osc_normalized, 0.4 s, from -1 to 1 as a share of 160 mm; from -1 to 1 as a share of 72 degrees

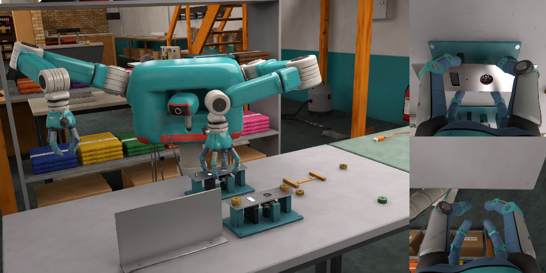R 419 -365 165, 0 1 -100, -32 -95 -1, 34, tips 0 -24 123, 24 0 123, 0 24 123, -24 0 123. L 412 101 76, -1 0 -100, -95 33 1, 73, tips 0 43 123, 44 0 123, 0 -43 123, -44 0 123. Camera 1581 59 522, -96 0 -28, 1 100 -5

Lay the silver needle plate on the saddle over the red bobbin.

[0.000, 0.000, 0.000, 0.000, 0.000, 0.000, 0.46, 0.000, 0.000, 0.000, 0.000, 0.000, 0.000, 0.000, 0.000, 0.000, 0.000, 0.000, 0.000, -0.001, 0.000, -0.025, 0.000, 0.000, 0.000, 0.07, 0.000, 0.000, 0.000, 0.000, 0.000, 0.000, 0.000, 0.000, 0.000, 0.000, 0.000, 0.000]
